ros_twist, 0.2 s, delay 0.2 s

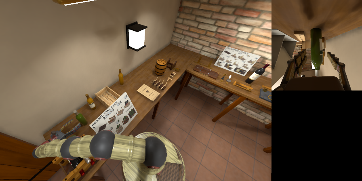R 701 193 941, 22 -94 -25, 97 23 0, 80. Base. Camera 32 139 1863, 42 -50 -76, -76 -65 1

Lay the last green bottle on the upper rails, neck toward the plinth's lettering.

twist: {linear: {x: 0.019, y: -0.091, z: -0.021}, angular: {x: 0.00, y: 0.00, z: 0.00}}
gripper: {position: 0.080}
cmd_vel: {linear: {x: 0.000, y: 0.000}, angular: {z: 0.00}}
